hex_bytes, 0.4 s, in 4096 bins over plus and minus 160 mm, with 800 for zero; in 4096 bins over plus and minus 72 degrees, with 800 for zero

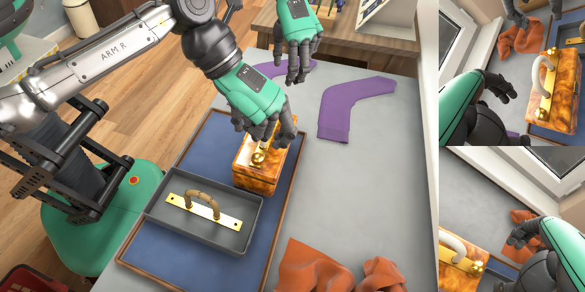R 57 336 302, 1 100 0, 89 -1 -45, 55, tips 15 12 124, 23 82 125, 6 84 125, -10 41 62, -21 40 55. L 132 334 481, 1 100 0, -29 0 96, 56, tips 16 -12 124, 24 -83 125, 7 -83 125, -10 -40 63, -22 -40 56. Camera 1270, -2 78 63, 100 3 0

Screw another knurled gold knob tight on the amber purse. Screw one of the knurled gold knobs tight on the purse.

6647CE6B18017FA6656098008008008008008008008008008017FB8238027FC81573092D6C37F980063360B7F680E8038008008008008008008017FF80D7FE801811
